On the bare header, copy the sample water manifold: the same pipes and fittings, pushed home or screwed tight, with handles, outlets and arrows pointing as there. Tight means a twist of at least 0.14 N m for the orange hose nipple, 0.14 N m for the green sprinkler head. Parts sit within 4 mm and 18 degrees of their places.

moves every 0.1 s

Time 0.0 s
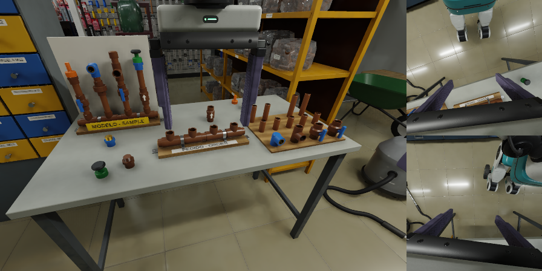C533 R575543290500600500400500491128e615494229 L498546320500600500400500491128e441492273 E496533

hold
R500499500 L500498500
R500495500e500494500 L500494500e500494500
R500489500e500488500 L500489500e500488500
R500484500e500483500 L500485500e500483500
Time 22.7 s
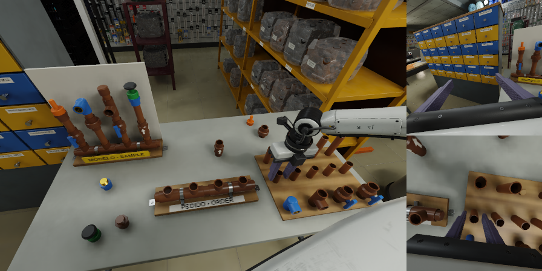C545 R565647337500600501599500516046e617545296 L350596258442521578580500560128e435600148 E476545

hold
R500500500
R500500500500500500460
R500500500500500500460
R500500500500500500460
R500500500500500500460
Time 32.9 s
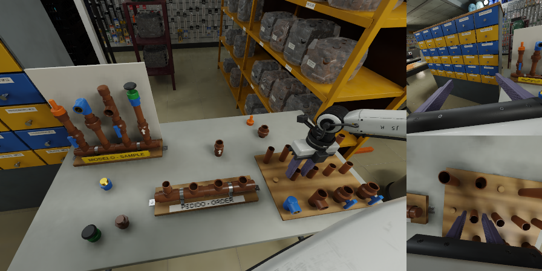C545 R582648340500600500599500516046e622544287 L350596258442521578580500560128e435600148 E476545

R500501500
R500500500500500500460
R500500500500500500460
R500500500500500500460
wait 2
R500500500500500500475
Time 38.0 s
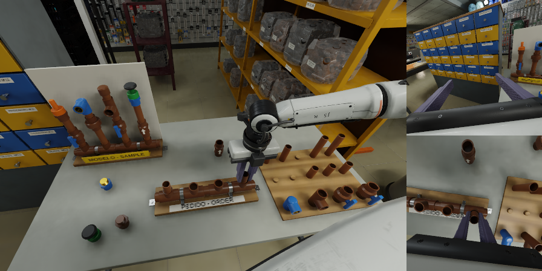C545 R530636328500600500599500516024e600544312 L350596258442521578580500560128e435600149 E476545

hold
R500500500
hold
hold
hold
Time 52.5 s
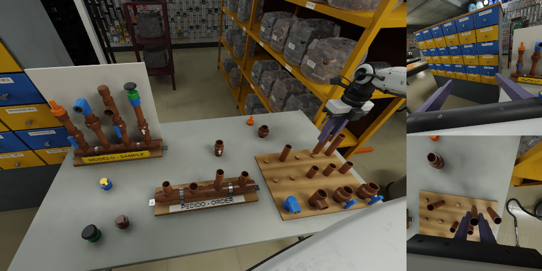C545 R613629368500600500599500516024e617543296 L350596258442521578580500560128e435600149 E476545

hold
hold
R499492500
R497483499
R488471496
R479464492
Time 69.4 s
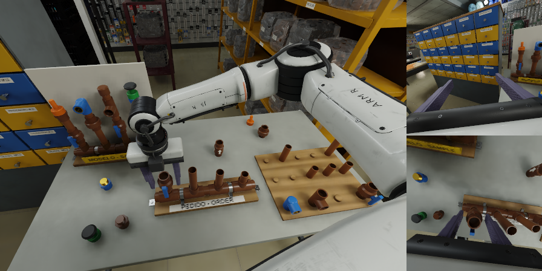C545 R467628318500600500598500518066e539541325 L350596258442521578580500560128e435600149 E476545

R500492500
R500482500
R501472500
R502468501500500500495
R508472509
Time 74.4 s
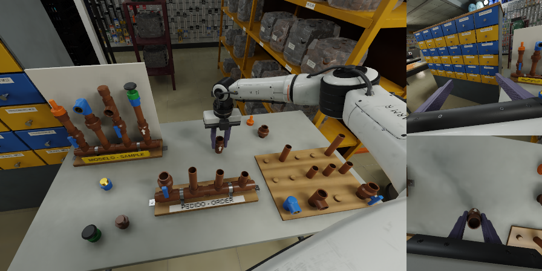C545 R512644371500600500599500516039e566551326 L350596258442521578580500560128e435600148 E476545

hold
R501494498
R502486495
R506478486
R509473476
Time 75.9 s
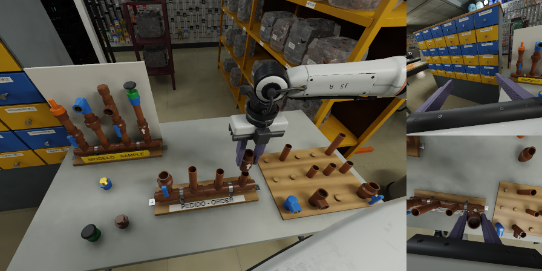C545 R529615329500600501599500515039e602536311 L350596258442521578580500560128e434600149 E476545

R504503490
R501506497
R500505500
hold
hold
hold
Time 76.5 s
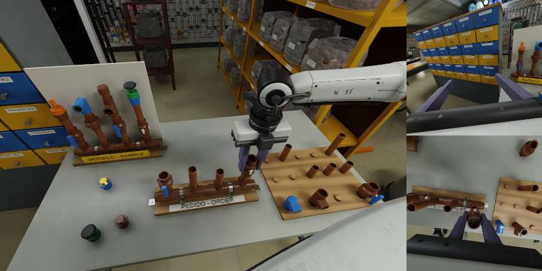C545 R531617326500600500599500515039e603537310 L350596258442521578580500560128e435600149 E476545

R499503503
R499506506
R499508505
R499510502
R500512500
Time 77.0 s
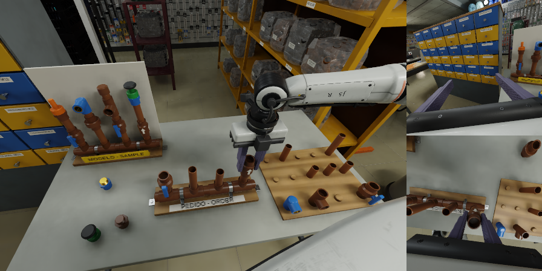C545 R530621328500600500599500515039e602538311 L350596258442521578580500560128e435600149 E476545

R501512500
R500512500500500501500
R499510500
R500506500
hold
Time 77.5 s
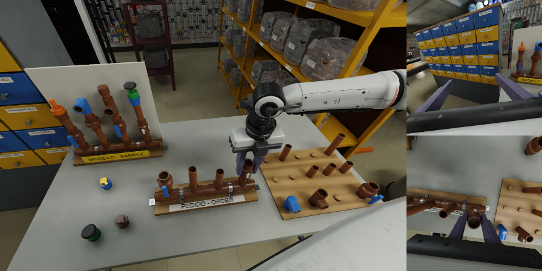C545 R530625329500600500599500515039e601540312 L350596258442521578580500560128e435600149 E476545

hold
R501503500500500500510
R500501500500500500522
hold
R500500500
hold
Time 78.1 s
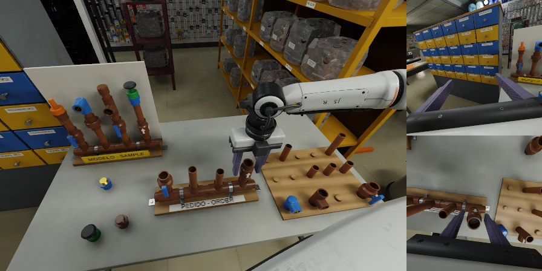C545 R530625328500600500599500515061e601540311 L350596258442521578580500560128e435600149 E476545

hold
hold
R500492500
R500483500
R501473500
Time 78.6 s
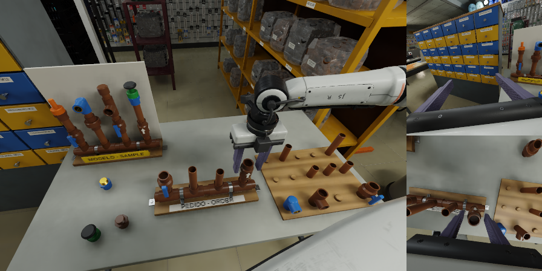C545 R530621328500600500599500515061e602539311 L350596258442521578580500560128e435600149 E476545

R502467500500500500505e506487495
R510472499
R522482498
R537493498500499500500
R548502498
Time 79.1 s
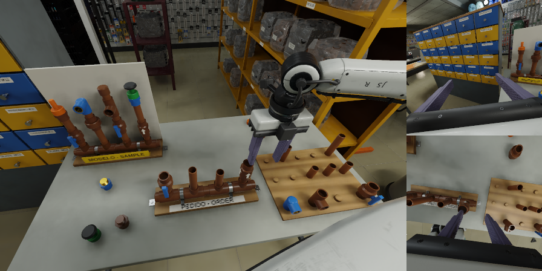C545 R543610328499600501599501516066e611537302 L350596258442521578580500560128e435600148 E476545

R552507497500499500500
R552510497
R552512497499499499500
R552513497500498499500
R552512497
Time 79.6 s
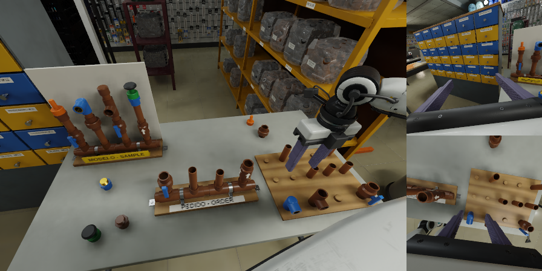C545 R572616327499600501598501519066e627544277 L350596258442521578580500560128e435600148 E476545

R552512498500499499500e511510461
R551512498e507509467
R551513497500499499500e505507469
R552512497500499499500e504504471
R552512497500499499500e502504476
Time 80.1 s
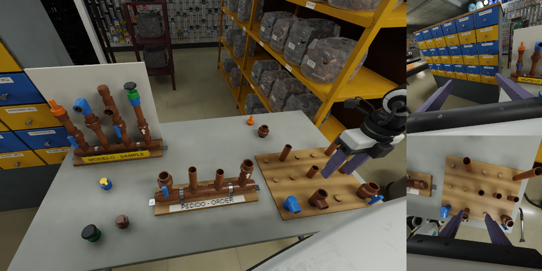C545 R601622326499600500598501520066e631548258 L350596258442521578580500560128e435600149 E476545

R552512498500498499500e501503481
R552512498e500503486
R551513497
R550513497500499500500
R545513498
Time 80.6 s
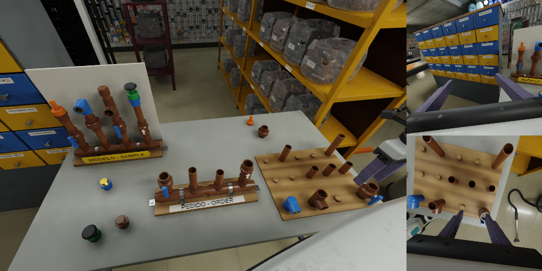C545 R627630325499600500597501522066e632549251 L350597258442521578580500560128e435600149 E476545

R536513498e500502500
R523511499e500503501
R512508500501499499500e500502501
R504504500e500500501
R501502500e500500501
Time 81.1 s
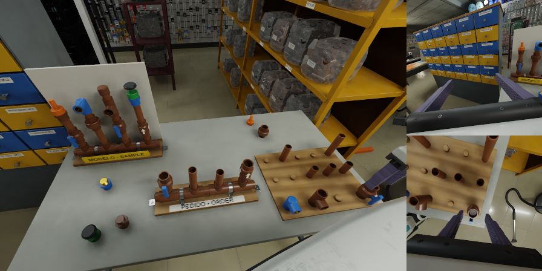C545 R639634324499600500597501524066e632550251 L350596258442521578580500560128e435600149 E476545

Re500501500
hold
hold
hold
R499508500500502500500
R497517500500503500500
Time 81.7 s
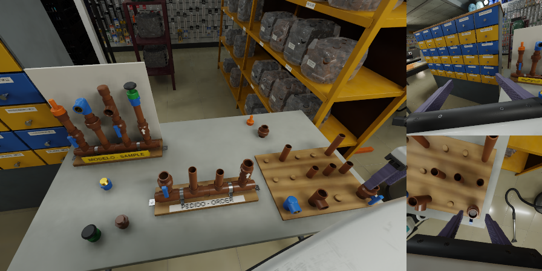C545 R638636324499600500597500522066e632550252 L350596258442521578580500560128e435600149 E476545

R497525500500504500500
R498529500500504500500e499505507
R499524500500503500500
R500515500500502499500
R500507500
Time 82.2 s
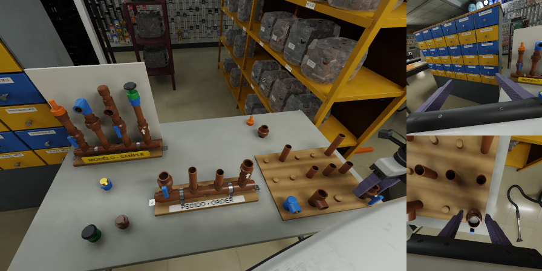C545 R637649324500600500599500516066e631551256 L350596258442521578580500560128e435600148 E476545

hold
hold
R500500500500500500460
R500500500500500500460
R500500500500500500460
R500500500500500500460
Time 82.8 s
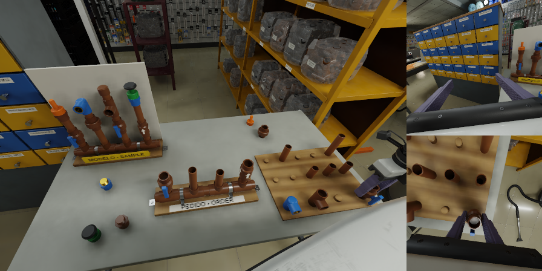C545 R637649324500600500599500516044e631551256 L350596258442521578580500560128e435600149 E476545

R500500500500500500490
R500500500500500500490
R500498500500500500490
R500493500
R500487500
R500485500
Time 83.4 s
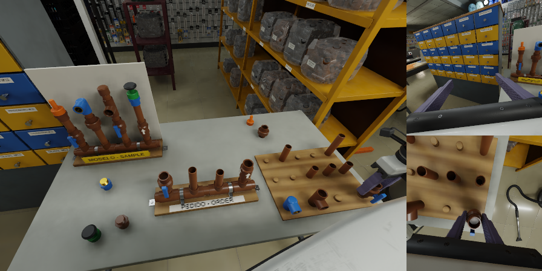C545 R638645324500600500599500516044e631551255 L350596258442521578580500560128e435600149 E476545

R500487500
R500493500
hold
hold
R498492500
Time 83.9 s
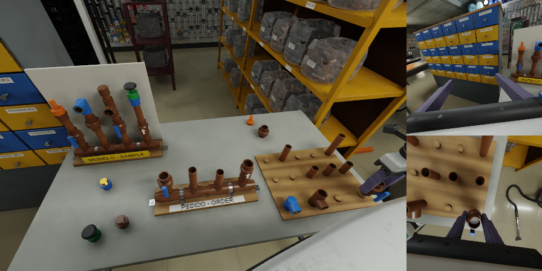C545 R637642324500600500599500516044e632550254 L350596258442521578580500560128e435600148 E476545

R495483500
R484473500e500501491
R471467501500500501500
R461469501
R454475500
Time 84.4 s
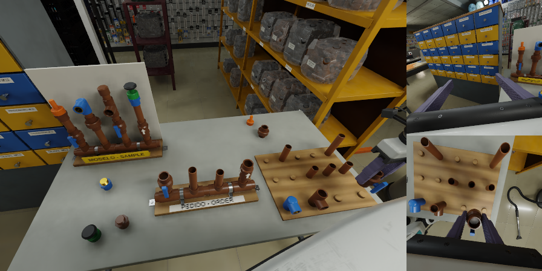C545 R623627324500600501599500516044e632549250 L350596258442521578580500560128e435600149 E476545

R450480500e500500506
R448483500e500501510
R448485501e500500515
R448486501
R447487501
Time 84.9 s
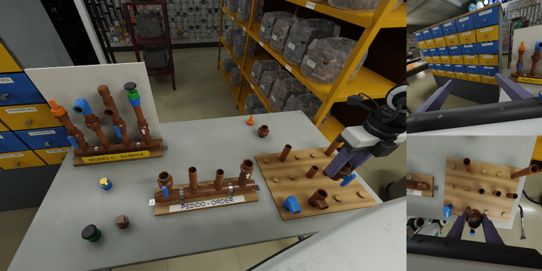C545 R597618324500600501599500516044e631548257 L350596258442521578580500560128e435600149 E476545

R447487500
R447487500
R448487501
R448487501
R448487501
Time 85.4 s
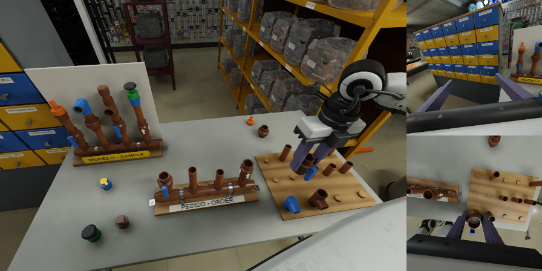C545 R565610324500600500599500516044e627544278 L350596258442521578580500560128e435600149 E476545

R447487500
R447487501
R448487501e469485544
R448487501e465482542
R447489501
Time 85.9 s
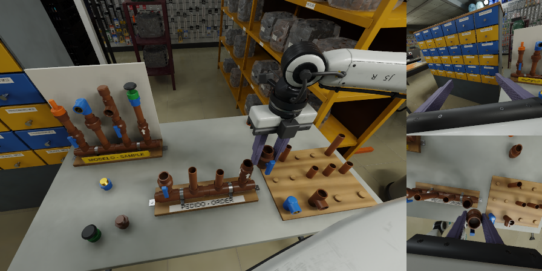C545 R535603324500600500599500516044e610536303 L350596258441521578580500560128e435600149 E476545

R447493500
R448499501
R452507501
R465516501
R479522501
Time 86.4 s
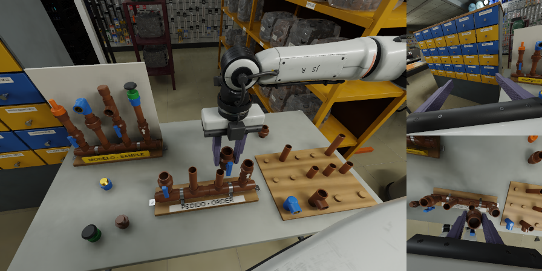C545 R511607323500600500599500516044e587533319 L350596258442521578580500560128e435600149 E476545

R491519500e493503504
R498512500
R500505500
hold
hold
hold
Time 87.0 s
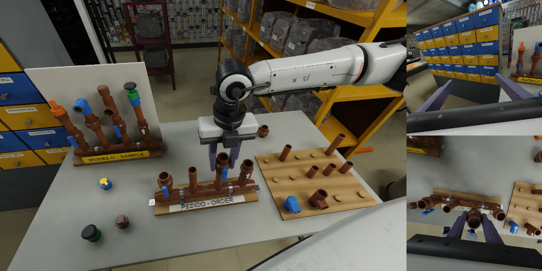C545 R509612323500600500599500516044e584534321 L350596258442521578580500560128e435600149 E476545

R500503503
R499507506
R499509505500499500500
R500510501
R500511500
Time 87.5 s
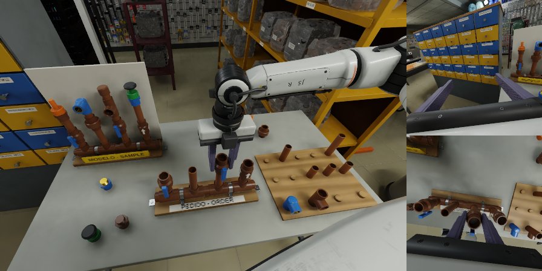C545 R509616325500600500599500517044e584536321 L350596258442521578580500560128e435600148 E476545

R500512500
R500513500
R500511500
hold
hold
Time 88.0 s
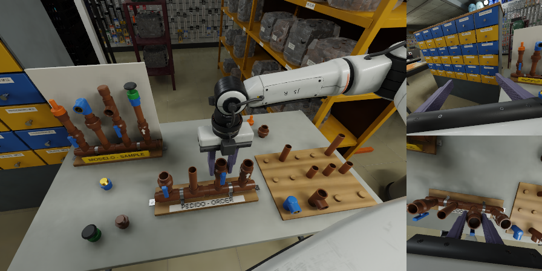C545 R509620325499600500599501517044e583538322 L350596258442521578580500560128e435600149 E476545

R501503501
hold
R501503501500500500510
R501501501
R501500501501501500522
R500499501
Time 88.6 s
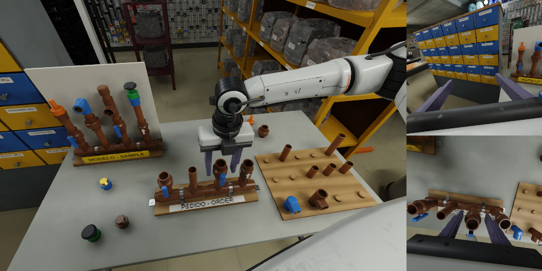C545 R509620325499600500599501516066e583538321 L350596258442521578580500560128e435600148 E476545

R500499500500500500500
hold
hold
hold
hold
hold
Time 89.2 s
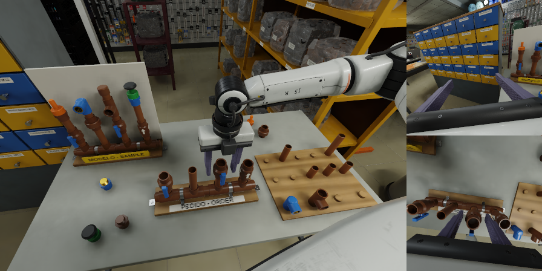C545 R509620325499600500599500517066e583538321 L350596258442521578580500560128e435600149 E476545

R500491500
R500482500
R500473500
R501467501500500500505
R507473509
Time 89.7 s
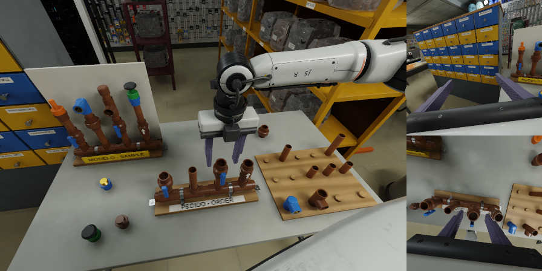C545 R510607326499600501599501517066e585534320 L350596258442521578580500560128e435600149 E476545

R514484518501500500500
R524496530502500500500
R530505539503500500500e521501489
R533512541503500500500
R532515542503500500500
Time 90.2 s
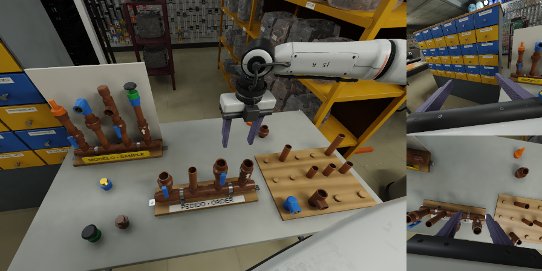C545 R524608345499600504599501517071e594534316 L350596258442521578580500560128e435600149 E476545

R532517542504500500500
R532516542504500500500
R532516542504500501500
R532516542505500501500
R532516541505500500500
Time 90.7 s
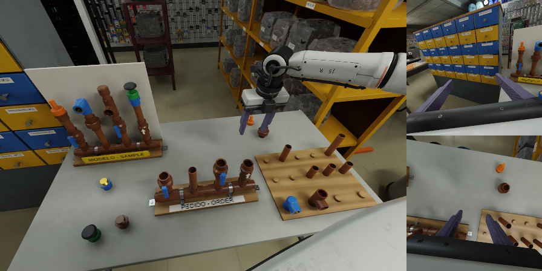C545 R542618369497599511599501517071e600539312 L350596258442521578580500560128e435600148 E476545

R532515541504501500500
R532516542504501500500
R531517542505500500500e494505505
R530518541505500501500e491506506
R529520540504500501500e485510510
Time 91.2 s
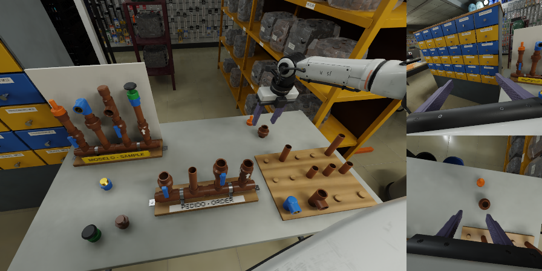C545 R560627392496598518599501516071e597543315 L350596258442521578580500560128e435600149 E476545

R525523534503500500500
R518523526503500500500
R510519515
R503513507
R499507503
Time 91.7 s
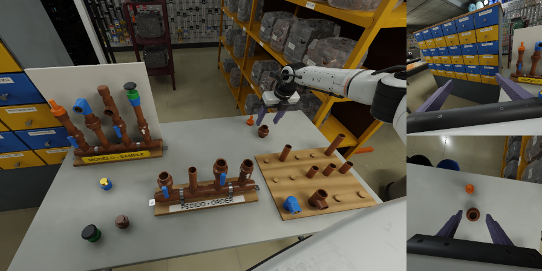C545 R567637402496598520599501517071e588549319 L350596258442521578580500560128e435600149 E476545

hold
R499501500
hold
R500500500
hold
R500501500
R499507500
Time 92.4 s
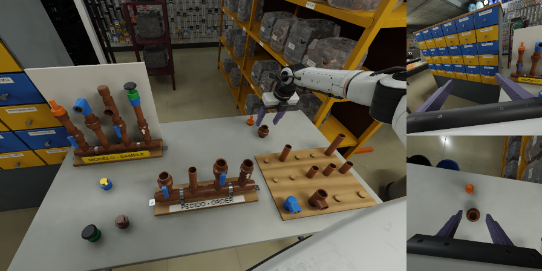C545 R567638402496598521599501516071e588550319 L350596258442521578580500560128e435600149 E476545

R499515499
R499524499
R500528500
R500523500
R500514500
